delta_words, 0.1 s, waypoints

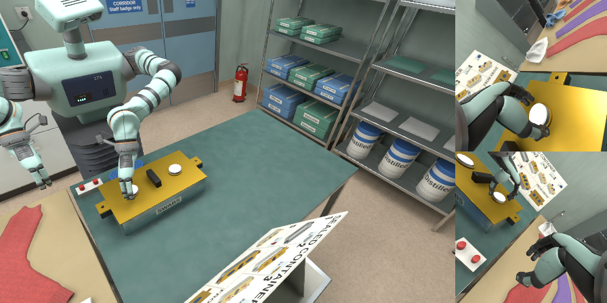R -491 539 473, -2 100 3, 65 3 -76, 34, tips 13 16 104, 18 63 105, 3 63 105. L -262 578 485, 0 100 0, -25 0 97, 52, tips 13 -7 105, 18 -72 106, 3 -72 105. Base. Camera 1517, 4 65 76, 100 -6 0

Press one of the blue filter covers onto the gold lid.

R right 0 tipaway 0 open 1i500500500m500500500 L up 1 near 1 tipnear 1 open 1t500500500i500500500m500500500 B499500500
